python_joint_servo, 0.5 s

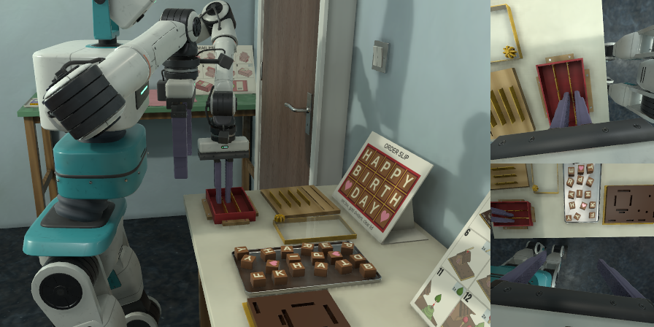R joints 122 71 -87 137 -57 104 -109, 260 -260 245, 0 0 -100, 0 -100 0, 128. L joints 118 8 -130 116 -75 48 11, 340 41 35, 0 0 -100, -99 -16 0, 14. Torso joints 379. Base. Camera 335 -1200 562, 5 94 -33, 100 -5 2
right.servo_j([2.137, 1.236, -1.512, 2.399, -0.994, 1.818, -1.899])
right.gripper.move(0.128)
left.servo_j([2.066, 0.141, -2.263, 2.025, -1.304, 0.843, 0.194])
left.gripper.move(0.014)
torso.move(0.379)
base.move(0.000, 0.000, 0.000)

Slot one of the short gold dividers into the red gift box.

right.servo_j([2.133, 1.238, -1.514, 2.402, -0.999, 1.815, -1.899])
left.servo_j([2.044, 0.217, -2.240, 1.852, -1.198, 0.952, -0.044])
torso.move(0.381)
